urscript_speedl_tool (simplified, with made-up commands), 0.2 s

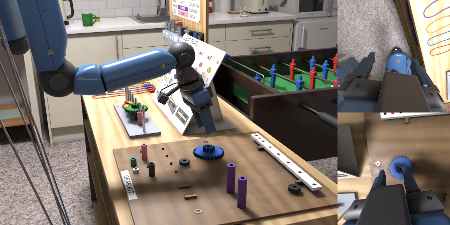R 96 434 1099, 31 94 13, 37 1 -93, 45. L -516 370 1759, 1 100 0, 95 0 -32, 94. Base. Camera 524, -1 34 94, 100 3 0

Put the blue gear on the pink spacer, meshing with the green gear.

right: speedl(in_tool([-0.002, 0.080, 0.013, 0.00, 0.00, 0.00]), a=5)
right: rq_move(133)
left: speedl(in_tool([0.000, 0.000, 0.000, 0.00, 0.00, 0.00]), a=5)
left: rq_move(0)
set_base([0.000, 0.000, 0.00])
